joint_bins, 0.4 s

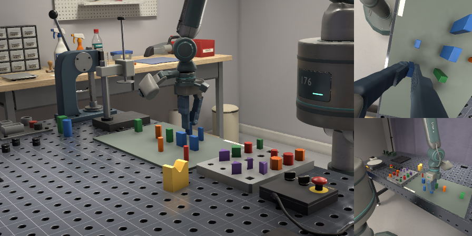R joints 23 60 104 1 16 54, 509 -202 51, 0 0 -100, 98 21 0, 11. Torso joints 404. Base. Camera 1148 1090 425, -41 -88 -24, -90 43 -4

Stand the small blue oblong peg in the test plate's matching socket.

122 102 147 128 134 118 1 128 128 128 128
